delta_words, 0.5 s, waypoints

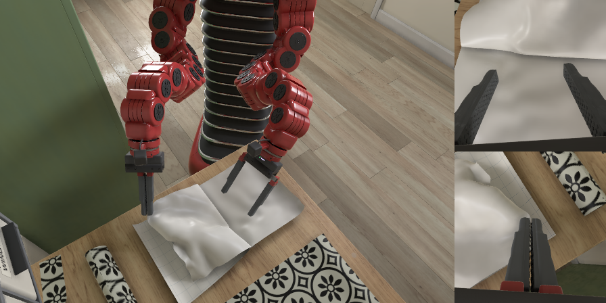R -186 702 321, -2 77 -64, -100 -5 -2, 2. L 32 737 365, -49 71 -51, -72 0 69, 80. Camera 1595, 0 82 57, 100 0 0

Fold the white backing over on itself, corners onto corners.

R left 1 down 1 tipaway 0 close 2 L right 18 down 5 near 44 tipaway 1 cw 4 tipright 1
